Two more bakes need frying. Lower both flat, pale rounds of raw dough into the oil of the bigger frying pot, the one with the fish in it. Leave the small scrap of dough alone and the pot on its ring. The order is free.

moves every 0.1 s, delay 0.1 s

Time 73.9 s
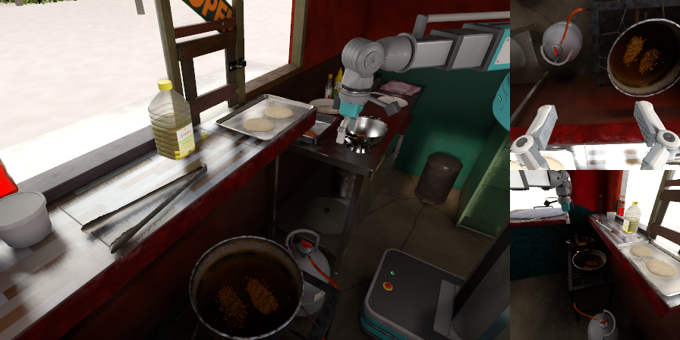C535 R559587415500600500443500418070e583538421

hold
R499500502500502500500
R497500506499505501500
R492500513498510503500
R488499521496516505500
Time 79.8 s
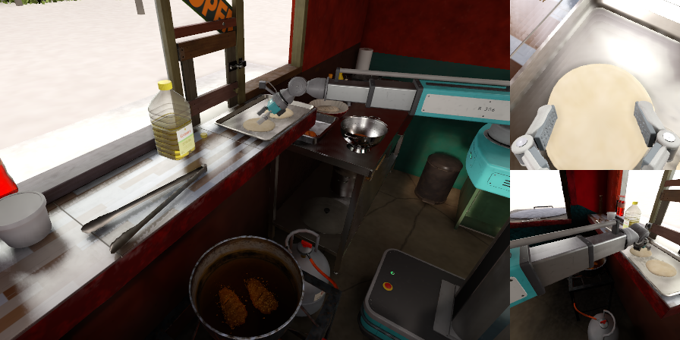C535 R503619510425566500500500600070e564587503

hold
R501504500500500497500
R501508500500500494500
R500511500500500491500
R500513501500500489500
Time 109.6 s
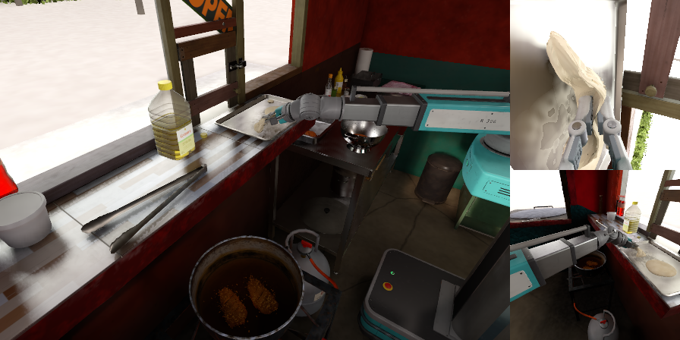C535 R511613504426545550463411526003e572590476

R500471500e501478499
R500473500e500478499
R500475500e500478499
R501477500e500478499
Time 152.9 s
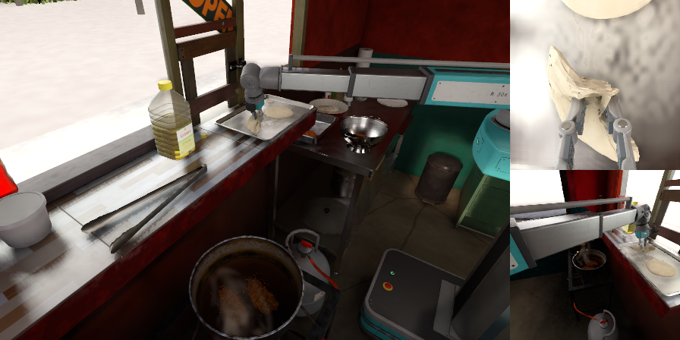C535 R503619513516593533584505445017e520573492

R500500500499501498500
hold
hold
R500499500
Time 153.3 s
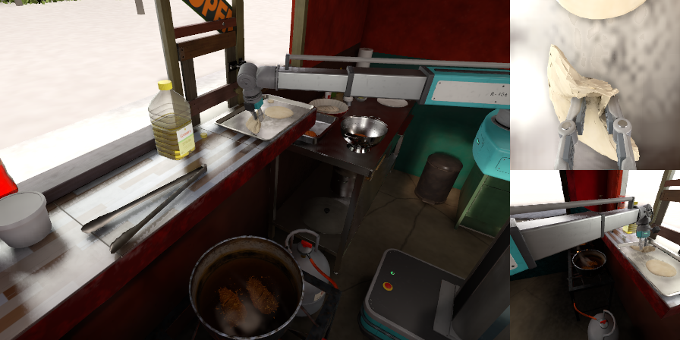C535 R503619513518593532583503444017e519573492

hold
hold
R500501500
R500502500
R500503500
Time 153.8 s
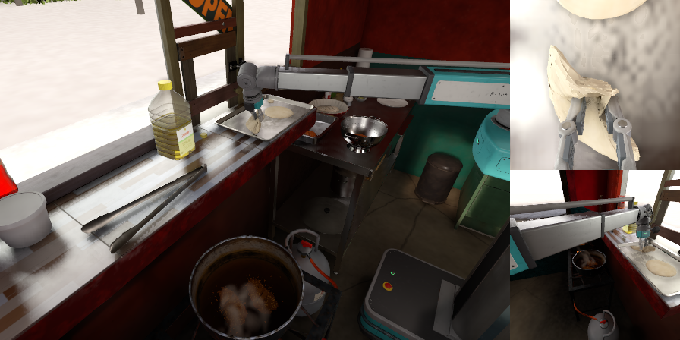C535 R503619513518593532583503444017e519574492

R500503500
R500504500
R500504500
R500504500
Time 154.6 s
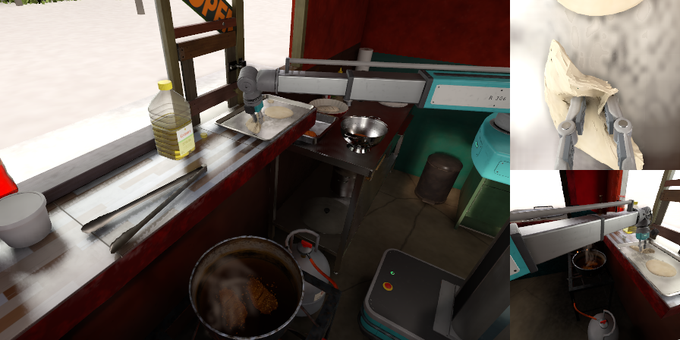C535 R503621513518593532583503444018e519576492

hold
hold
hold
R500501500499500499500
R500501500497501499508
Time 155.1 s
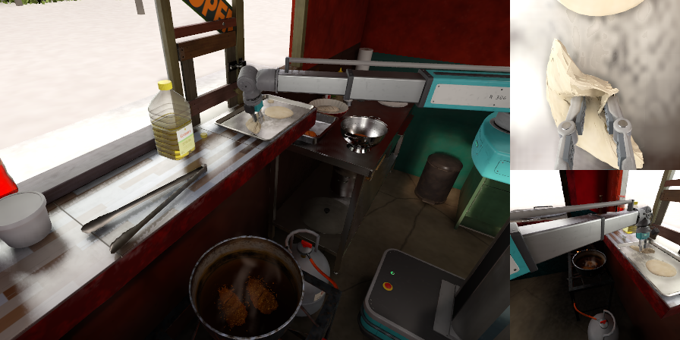C535 R503621513518593532583503444018e519576492

R498501501
R497501502498500500516
R496502503498500501500
R496502503498500501514
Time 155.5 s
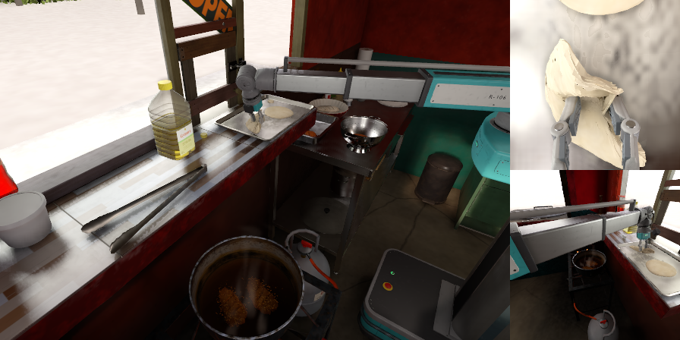C535 R502622514518594529583501444032e518576495

R496502504498500501500
R496502504497499502513
R496502503497499502500
R497502503497500503512
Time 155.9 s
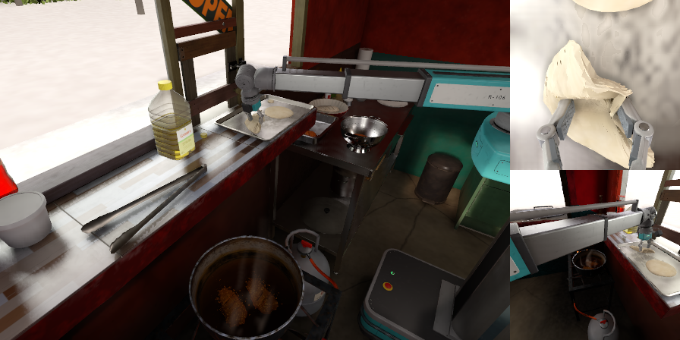C535 R500622515516595525583501444048e517576497

R497502503496500503500
R497502504496500503510
R497502503495500503500
R498502502494500504508
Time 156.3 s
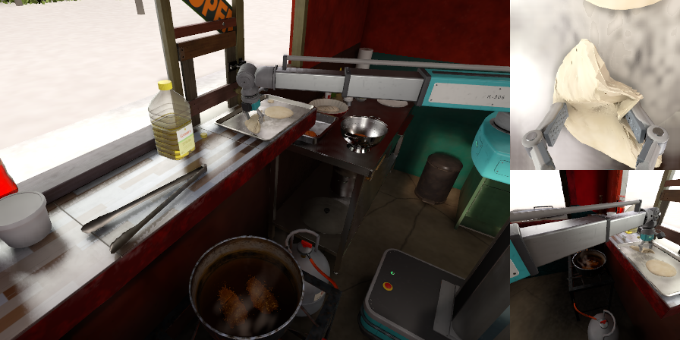C535 R499624517512598519583501444062e518576501

R498502502493500505500
R498502502492500506504
R499502501492500506500
R499501500492501505500
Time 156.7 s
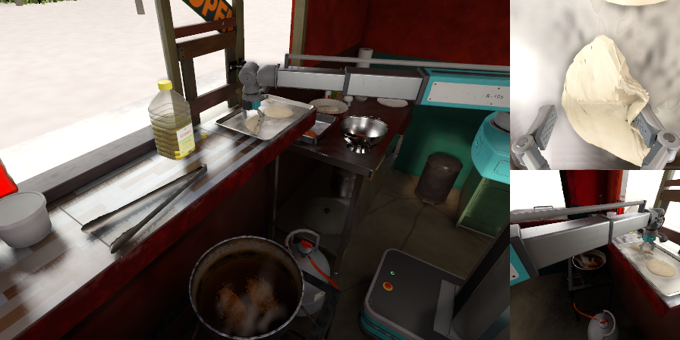C535 R498625517504600508583501444070e521576506

R499500500495501503500
hold
hold
hold
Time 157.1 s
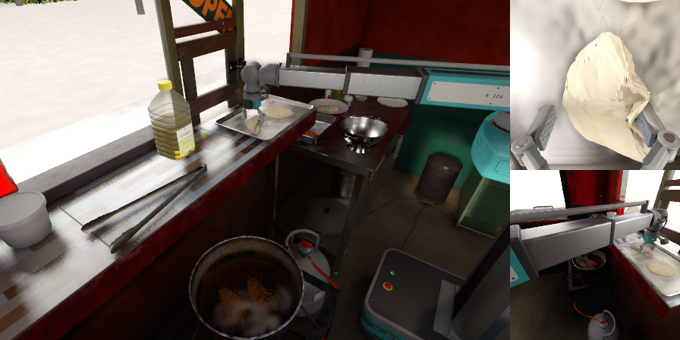C535 R498625517502600504583501444070e521576508

hold
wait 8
R500497500e501497501
R500490500e501490501
R501483500e501483500
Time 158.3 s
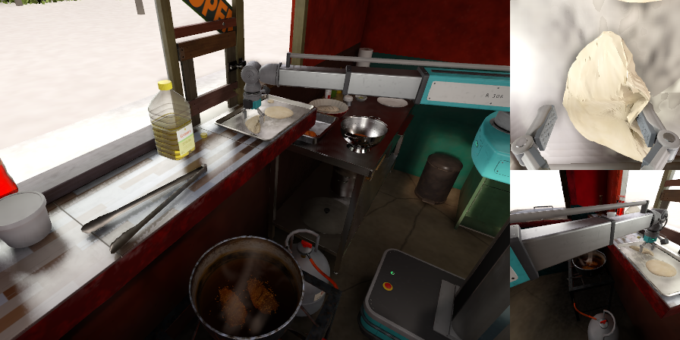C535 R498624517502600504583501444070e521574508

R501481500e501481500
R500485500e500485501
R500493500
hold
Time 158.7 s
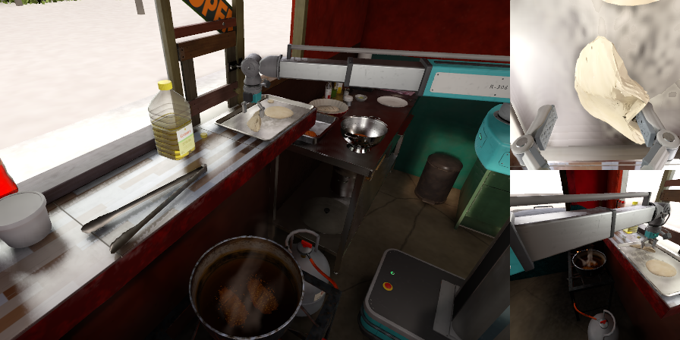C535 R498617518501600504583501444070e522568508

hold
hold
hold
hold
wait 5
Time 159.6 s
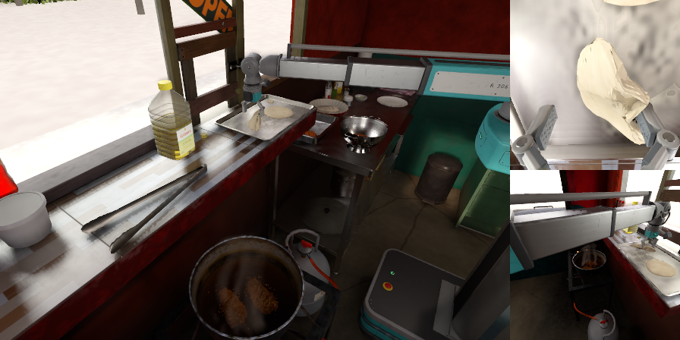C535 R498617517501600504583501444070e522568508

hold
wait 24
R503499498495500498460
R505499496492500496460
R505499496492500495460
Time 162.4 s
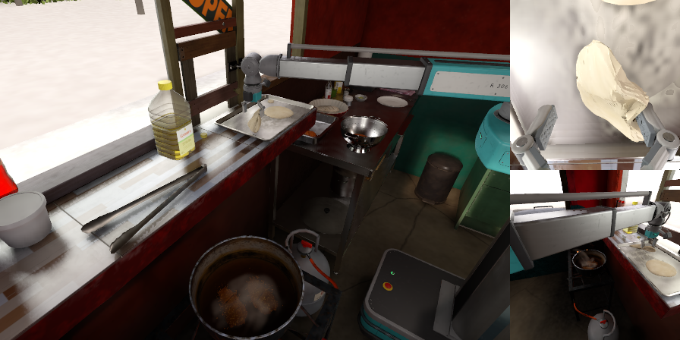C535 R499617517503600500583497444068e521568510

R505499496494500494460
R505498496495500494465
R505498496496500493500
R505498497496500493500
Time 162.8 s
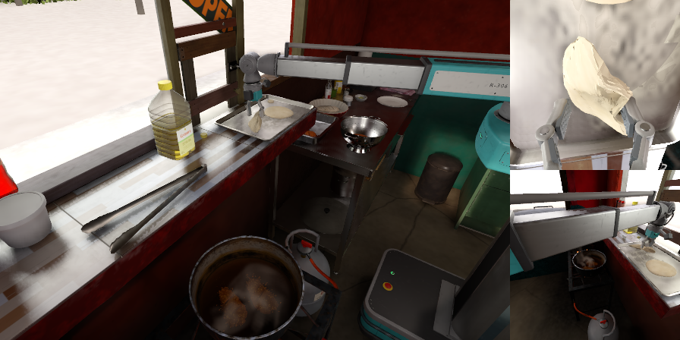C535 R501617515512599491582485444037e519568512

R505497497495500493500
R505496497495500493500
R505496497496500494500
hold
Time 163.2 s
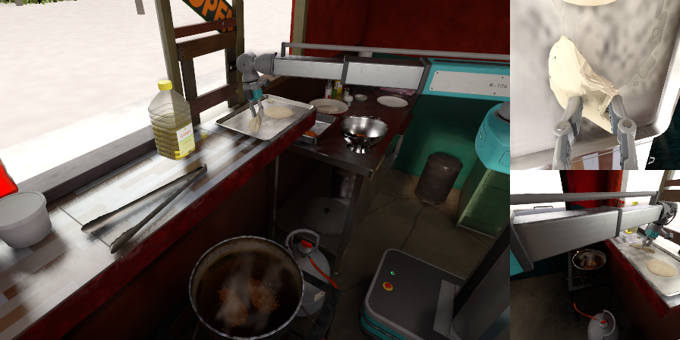C535 R503615514522596485580473446024e516568514

R501499499499500499500
hold
hold
R500502500
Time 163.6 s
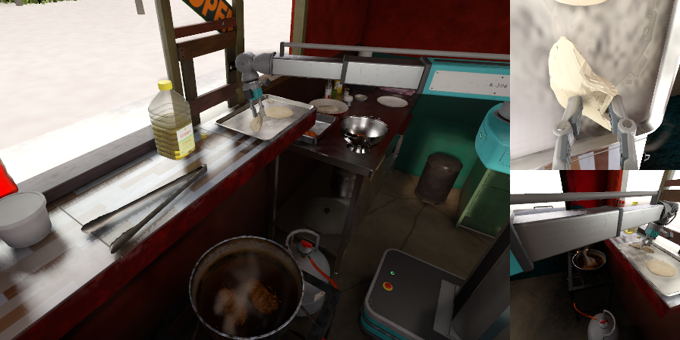C535 R503615514524596483579471446024e516568514

R501508500e500508500
R500513500e500514500
R500513500e500514500
R500508500e500508500
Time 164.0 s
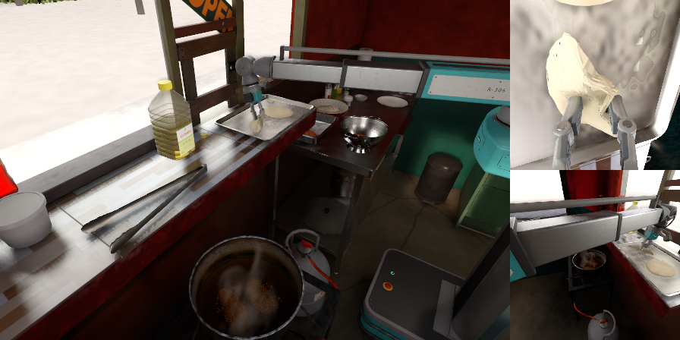C535 R503620514524596483579471446024e516573514

hold
hold
hold
hold
R500502500
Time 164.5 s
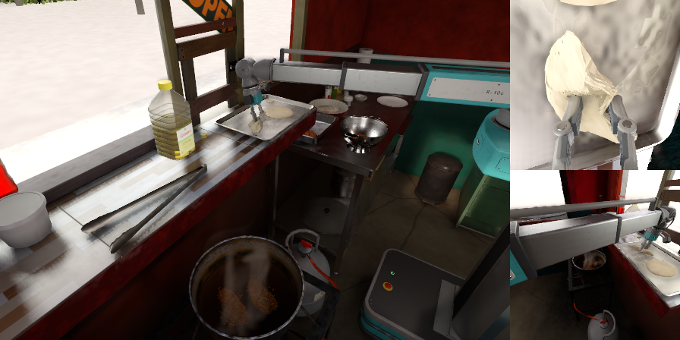C535 R504620514524596483579471446024e516574514

hold
hold
hold
hold
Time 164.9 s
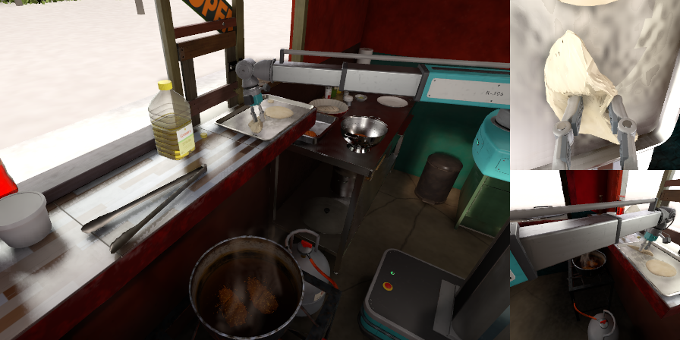C535 R504621514524596483579471446024e516574514

R500501500
R500502500
hold
hold
hold
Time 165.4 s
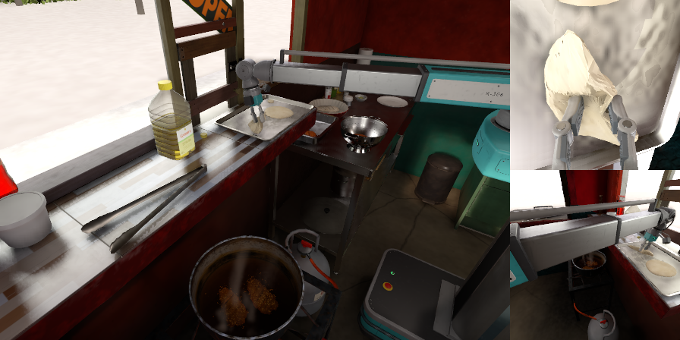C535 R504621514524596483579471446024e516575514

R500500499500500499503
R501500499500500499507
R502500499
R502500498500500500505
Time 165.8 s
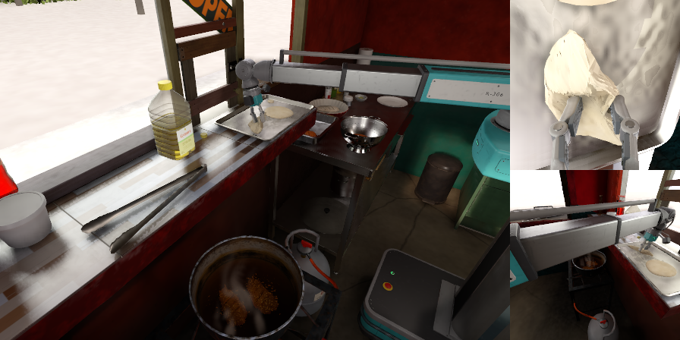C535 R504621513524596483579471446030e516575514

R502500498
R502500498500500500506
R503500498
R503500498500500499506
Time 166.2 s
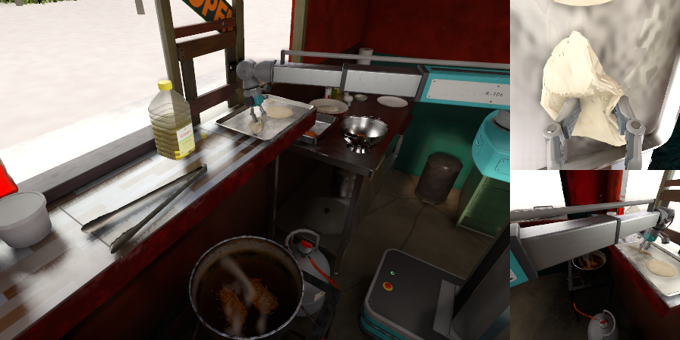C535 R505621513524596484579471446038e517575513

R502500499500500500500
R502500499500500501505
R503499498
R503499498501500501505
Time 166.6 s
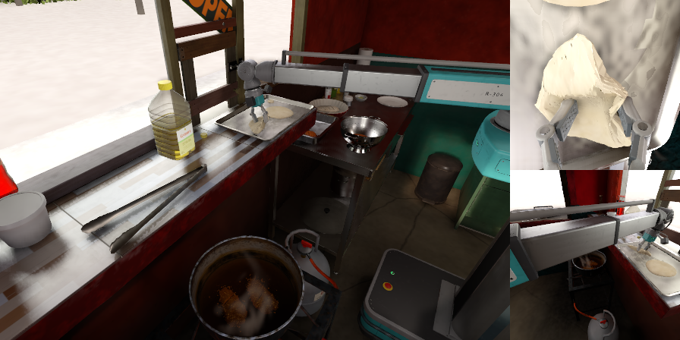C535 R506622512523596484579471446045e519575513

R502500498
R502501499501500501500
R501501499501500501500
hold
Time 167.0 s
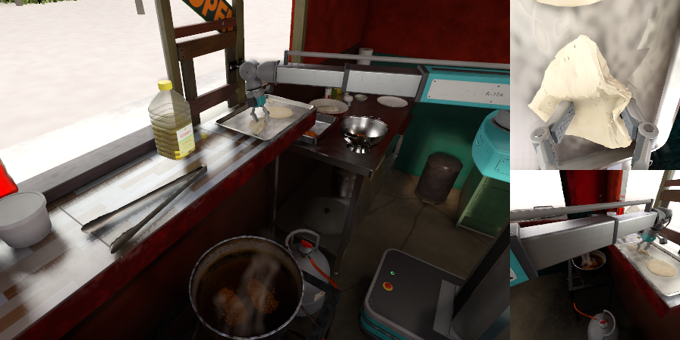C535 R507622512522596485580474445049e520575511

hold
hold
R501497500
R501492500e500492500
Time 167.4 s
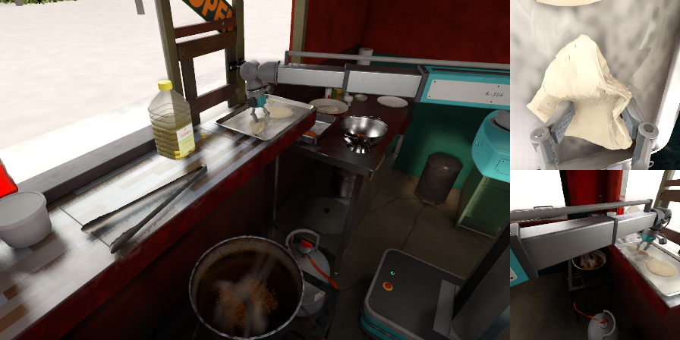C535 R507622511522597486580474445049e520574511

R500488500e500488500
R500489500e499489500
hold
hold
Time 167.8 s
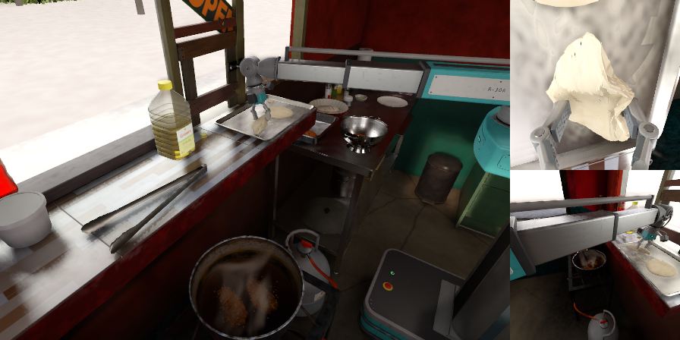C535 R507618511522597485580474445051e520571511

R500500500
hold
hold
R502502499503500505495
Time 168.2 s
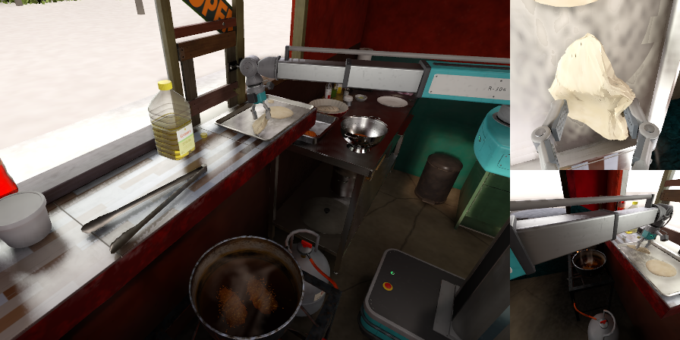C535 R507618511522597485580474445051e520571511

R503503498506500510487
R506503497507500511500
R506502496507500510480
R505501496505500507500
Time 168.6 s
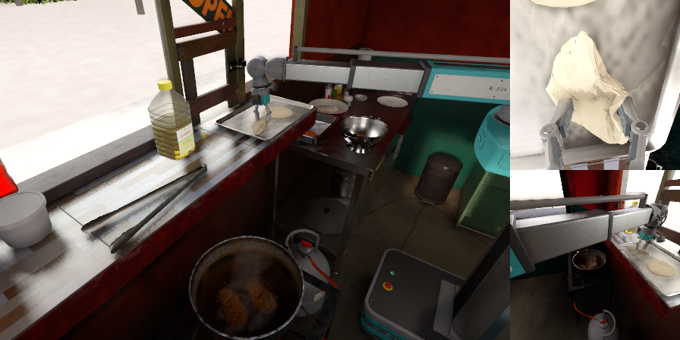C535 R508619510507600495582491444033e529571506

R506500496502500503484
R506500497
R505500497500500500483
R505499496
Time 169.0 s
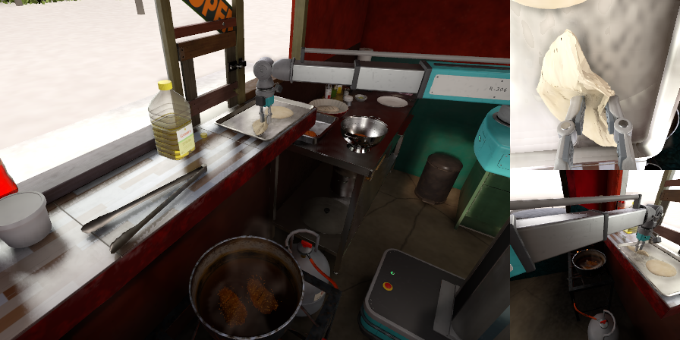C535 R511619509504600497582494444014e533571504

R505499496
R504500497500500500497
hold
R500500500
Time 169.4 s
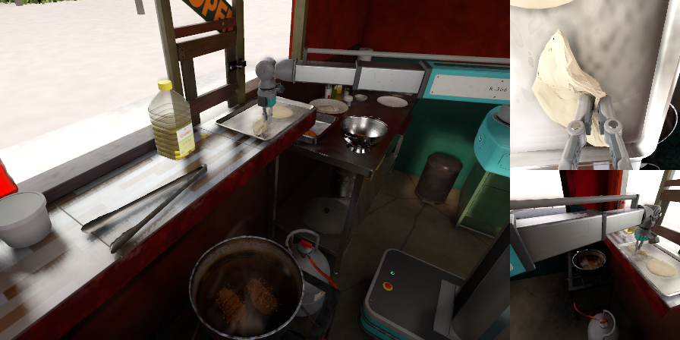C535 R512620508504600497582495444003e535571503

R500499500500500500505
hold
R500500500
R500500500500500500497
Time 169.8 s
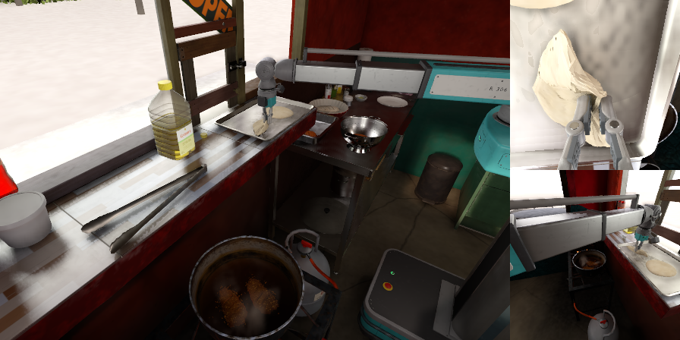C535 R512619508504600497582495444006e534571503

hold
hold
R500499500500500500505
hold
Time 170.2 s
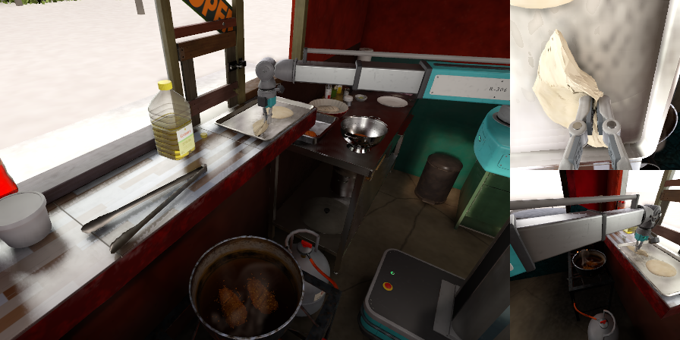C535 R512619508504600497582495444004e534571503

hold
R501500500500500500497
hold
R500500500
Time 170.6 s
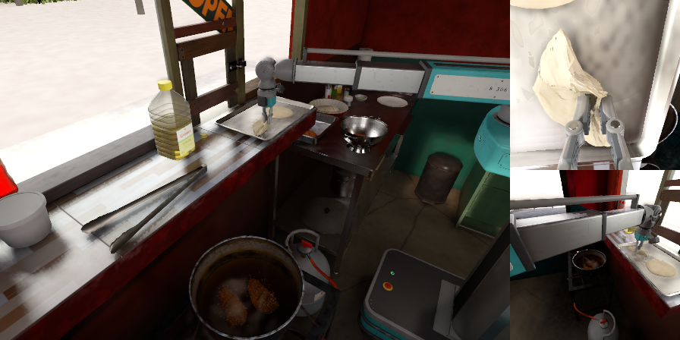C535 R512619508504600497582495444004e535571503

hold
R500500500500500500505
hold
hold
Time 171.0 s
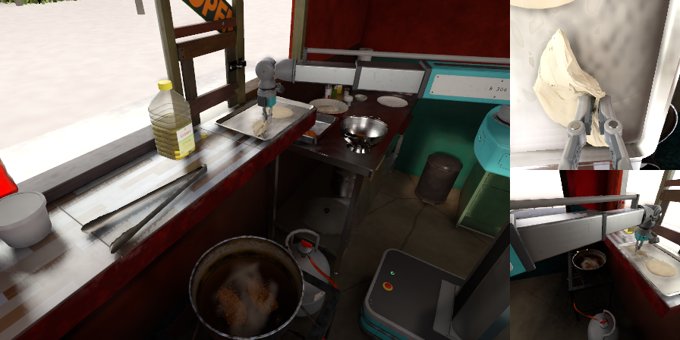C535 R512619508504600497582495444005e534571503

hold
R500498500
R500493500e500493499
R500485500e500485499
R501477500e500480500
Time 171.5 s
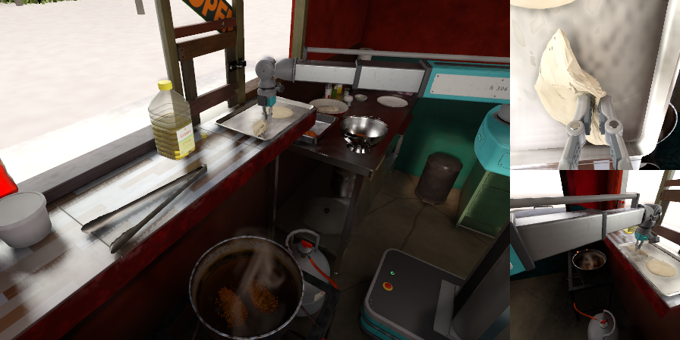C535 R512617508504600497582495444005e534567503

R501471500e500478500
R500471500e500478500
R500471500e500478500
R500472500e501478499
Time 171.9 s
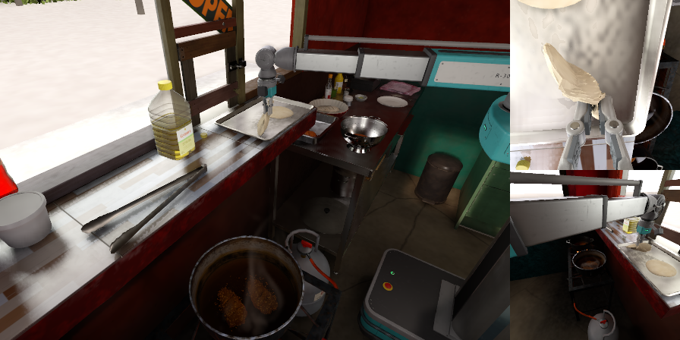C535 R512607508505600497582494444005e534557503

R501472500e501478499
R500476500e501478499
R500484500e501485499
hold
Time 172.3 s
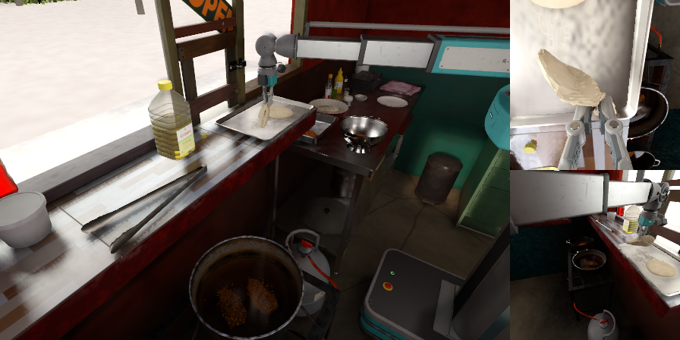C535 R512598508504600497582494444006e534548503

hold
hold
hold
hold
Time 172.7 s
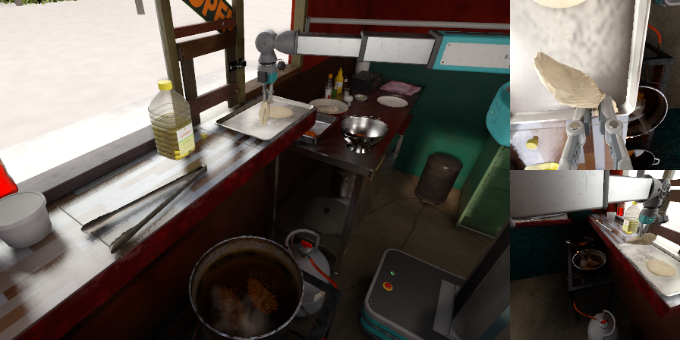C535 R512597508504600497582495444006e534549503

hold
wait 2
R499500496500499500500
R496500492500496501500
R493500486500493501500
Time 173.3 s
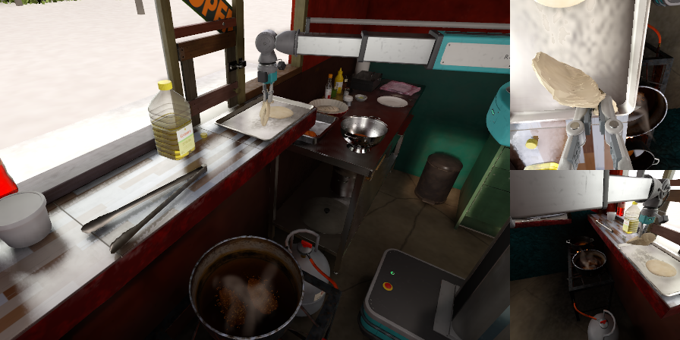C535 R512597507504600497583495445006e534548501

R490500480500490501500
R486500472500486501500
R483500465500482501500
R482500463500481501500
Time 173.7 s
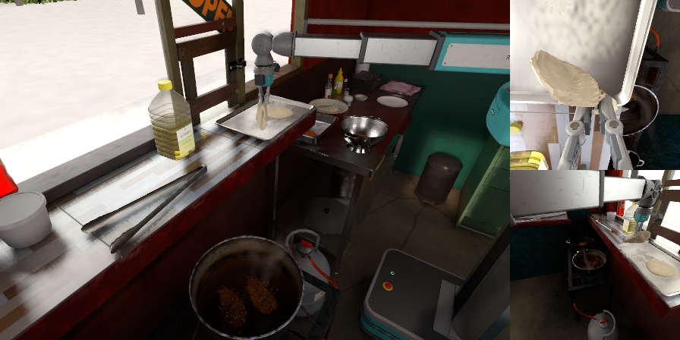C535 R507597497503600498592496461006e529548491

R482500463500481501500
R483500463500481501500
R484500462500481501500
R486500462500481502500
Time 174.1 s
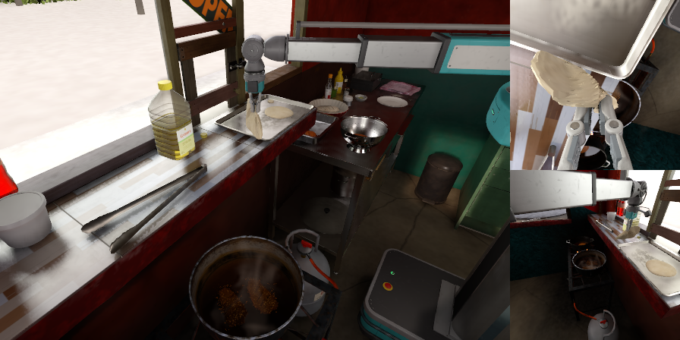C535 R499597480503600499599497489006e522548476

R486500462500481502500
R487500461500481501500
R487500461500482501500
R488500462500482501500
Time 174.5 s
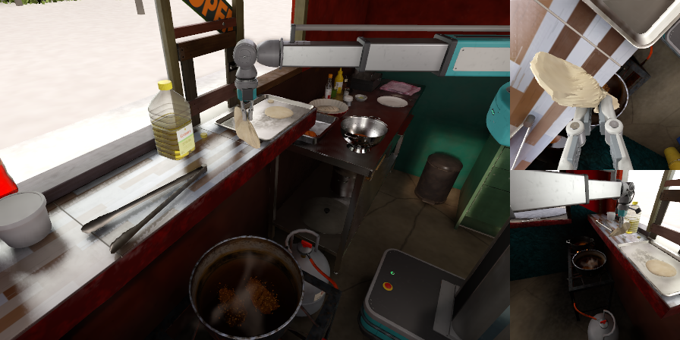C535 R493597463501600500598499518006e517548460

R490500462500481501500
R491500461500481501500
R491500460500481501500
R493499460500481501500
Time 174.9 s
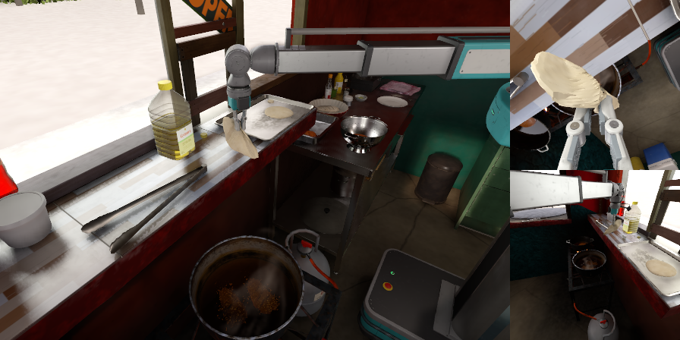C535 R488598446500600500589500545006e513549445

R494499460500481501500
R495499460500481501500
R496500460500482501500
R498500459500482501500
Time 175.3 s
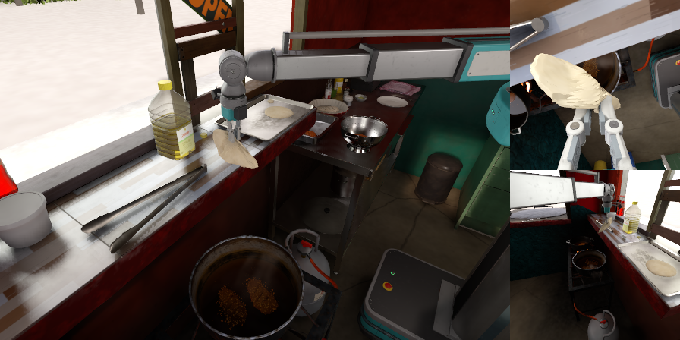C535 R485597429498600501573501568006e511548429

R500500458500481501500
R502500459500481501500
R503500458500481501500
R505500457500481501500
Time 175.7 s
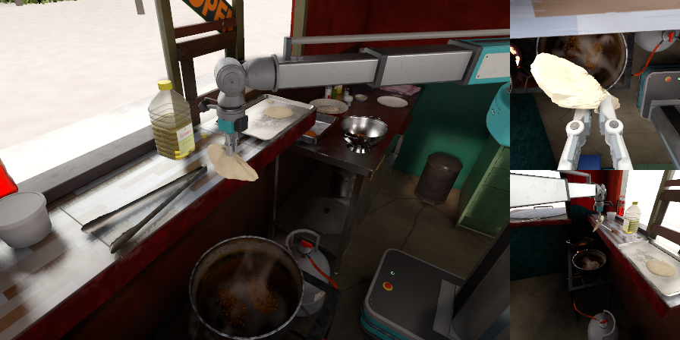C535 R485597410497600500551501586006e512549413

R507499458501482501500
R509499458501482501500
R512499457500481501500
R515499456500481501500
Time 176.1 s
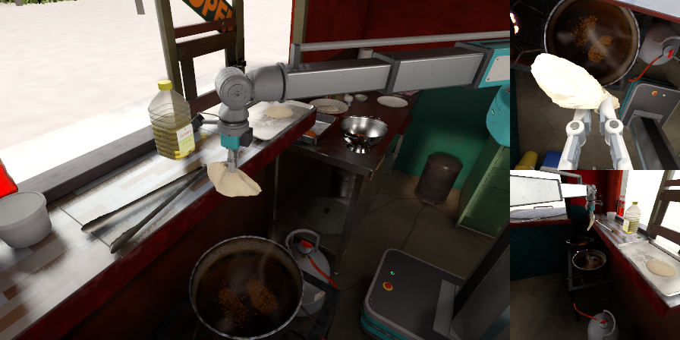C535 R489597392495600500524501597006e516549396

R517499456500481501500
R519499458500482501500
R520500463500484501500
R518500470500488501500
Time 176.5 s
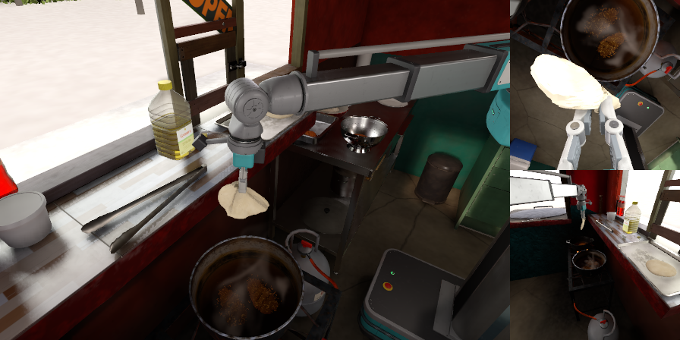C535 R496597373494600499497500600006e524548380

R516500476500491501500
R511500484500493500500
R507500490500496500500
R503499496500498500500
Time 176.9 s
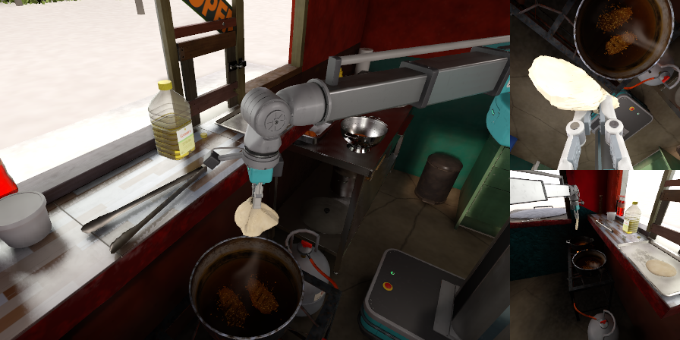C535 R502597363493600499483500599005e529549374

hold
hold
hold
R500500500
hold
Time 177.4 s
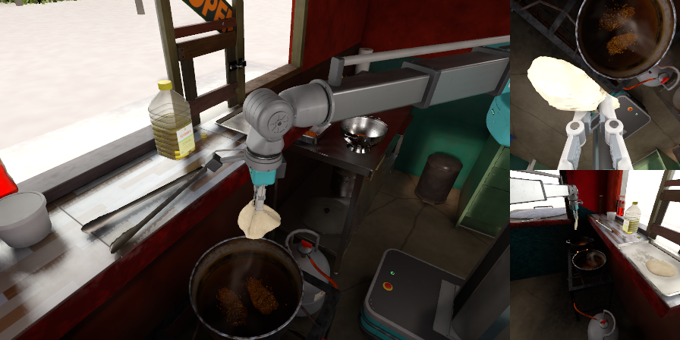C535 R503597363493600499482500598006e529548373

hold
R500502500
R500505500e500505500
R500508500e500509500
R500511500e500511500
R500514500e500515500
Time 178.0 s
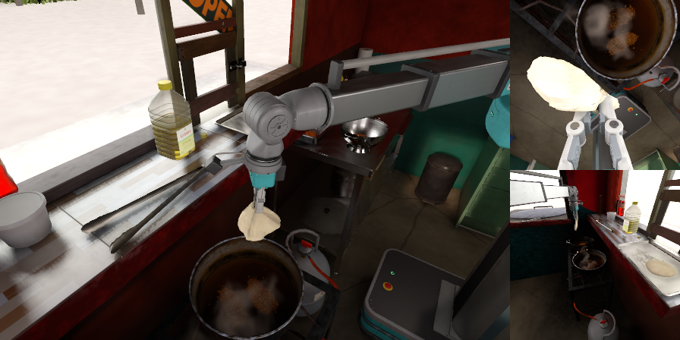C535 R503600363493600499482500598006e529552373

R500517500e500518500
R501521501e500520500
R501523501e500522500
R500526500e499522500
